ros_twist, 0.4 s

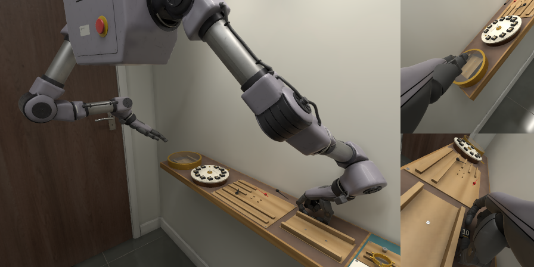R 308 -512 -1, 1 4 -100, 38 92 4, 13, tips 15 27 108, 23 67 110, 5 43 74, -11 41 66, -27 37 59. L 241 239 108, 1 0 -100, -82 57 -1, 29, tips 56 -104 75, 30 -143 96, 5 -153 102, -20 -145 97, -44 -123 85. Base. Camera -408 -593 466, 76 58 -28, 61 -80 0

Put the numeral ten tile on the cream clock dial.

right_twist: {linear: {x: -0.001, y: -0.001, z: -0.007}, angular: {x: 0.00, y: 0.00, z: 0.00}}
right_gripper: {position: 0.013}
right_thumb: {thumb_x: 0.000, thumb_y: 0.000, thumb_z: 0.000}
right_index: {index_x: 0.000, index_y: -0.003, index_z: -0.001}
right_middle: {middle_x: 0.000, middle_y: 0.000, middle_z: 0.000}
right_ring: {ring_x: 0.000, ring_y: 0.000, ring_z: 0.000}
right_little: {little_x: 0.000, little_y: 0.000, little_z: 0.000}
left_twist: {linear: {x: 0.000, y: 0.000, z: 0.000}, angular: {x: 0.00, y: 0.00, z: 0.00}}
left_gripper: {position: 0.029}
left_thumb: {thumb_x: 0.000, thumb_y: 0.000, thumb_z: 0.000}
left_index: {index_x: 0.000, index_y: 0.000, index_z: 0.000}
left_middle: {middle_x: 0.000, middle_y: 0.000, middle_z: 0.000}
left_ring: {ring_x: 0.000, ring_y: 0.000, ring_z: 0.000}
left_little: {little_x: 0.000, little_y: 0.000, little_z: 0.000}
cmd_vel: {linear: {x: 0.000, y: 0.000}, angular: {z: 0.000}}
